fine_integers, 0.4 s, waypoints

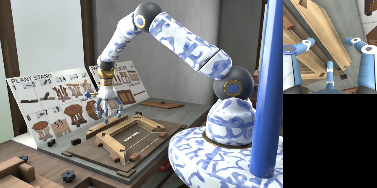R 599 -10 864, 0 0 -100, 58 -82 0, 84, tips 0 -50 146, 43 25 147, -43 25 146. Base. Camera -128 702 1209, 59 -78 -23, -80 -60 -1
59908,-1015,86445,-29933,-9525,-81,8386,0,-5016,14640,4314,2476,14667,-4307,2516,14635,0,0,0

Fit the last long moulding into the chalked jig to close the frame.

59919,-997,86125,-29929,-9530,-78,8075,0,-4816,14640,4114,2376,14667,-4107,2316,14635,3,-7,0
